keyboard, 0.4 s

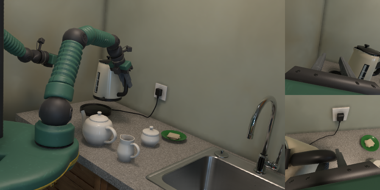R -25 456 1711, 35 86 38, 82 -8 -57, 23. L -357 383 1796, 61 17 78, 79 0 -62, 47. Base. Camera 1589, 3 28 96, 99 -12 0

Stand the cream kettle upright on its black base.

R> a37 f40 w51 q1 x23
